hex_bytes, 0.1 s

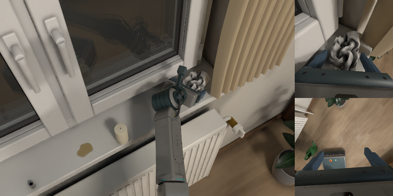R 754 887 320, 0 100 0, 97 0 -25, 110. L 137 895 644, 45 59 67, 83 -1 -55, 90. Camera 916, -1 83 56, 100 2 0

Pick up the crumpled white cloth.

80080080080080080000080080080080080080037D
